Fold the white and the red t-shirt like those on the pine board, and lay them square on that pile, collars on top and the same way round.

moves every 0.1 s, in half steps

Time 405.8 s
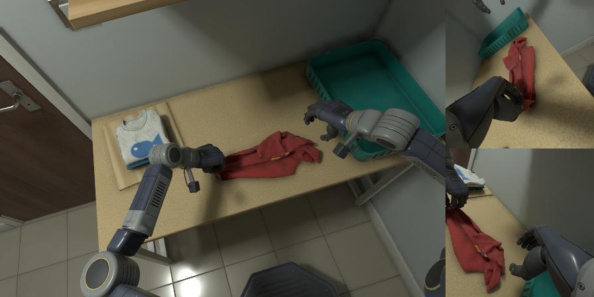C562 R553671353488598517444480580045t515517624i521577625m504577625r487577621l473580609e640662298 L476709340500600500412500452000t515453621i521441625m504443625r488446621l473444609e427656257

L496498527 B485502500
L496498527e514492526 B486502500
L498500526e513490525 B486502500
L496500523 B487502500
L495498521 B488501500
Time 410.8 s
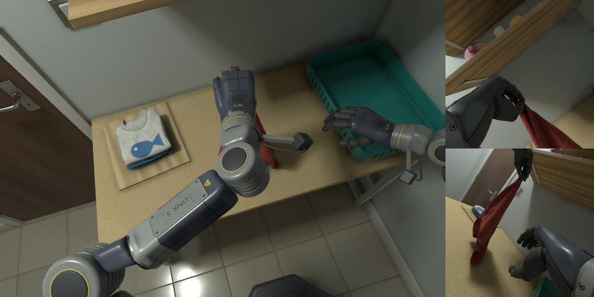C562 R563665344453583530431444545052t515513624i521580625m504580625r487581621l472583609e644679266 L501617348495574567503567426000t515453621i520441625m504443625r488446621l473444609e437614255

R503496496503496505500 L493460492512480500500l500501500e519494519
R502496495504496507500 L493462492512480500500m501506497e522504524
R500498496506496506500 L493468492509480500500e520500521
R500498496505496504500r500501500 L492472493509480500500
R500498496503496505500 L492474493508480502500e525496521
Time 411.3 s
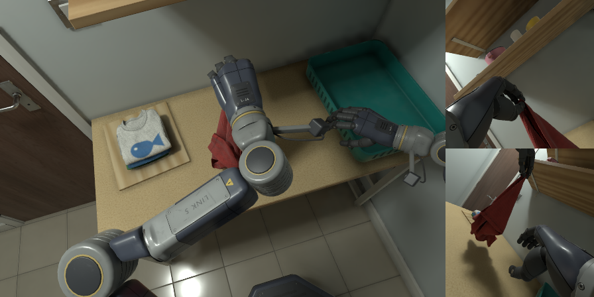C562 R563664343447579532432438540054t515513624i521581625m504581625r487582621l472584609e642683264 L498606347481567572517574435000t516453621i521441626m504443625r488447621l473445609e443612260

R499500494504496507500t500499500i500501500m500501500l500501500 L494478494505478502500e531504528
R497500495504496507500 L494480494505478502500e531496524
R497500495504496507500r500501500 L493480492504478503500
R496500493504496507500t500499500 L491482491504478503500
R493500492504498507500i500501500m500501500 L491484491505478502500
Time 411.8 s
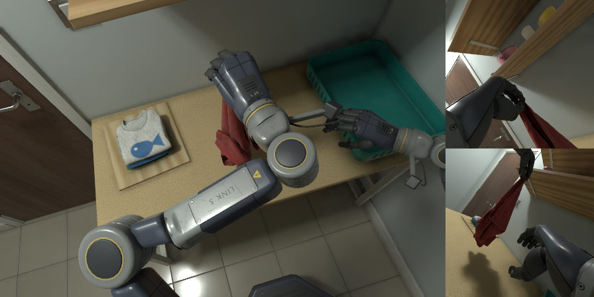C562 R562664342440573532436432535055t515512624i521582625m504582625r487583621l472585609e639687262 L496601346465564569529577443000t516453621i521441626m504443625r488447621l473445609e451610265

R493500492503498505500 L492488493504480503500
R494498494502496504500 L493490495504484503500
R495498496502498504500 L494494494503488501500
R495500496 L496496493501490502500
R497498495501500502500 Le508506507
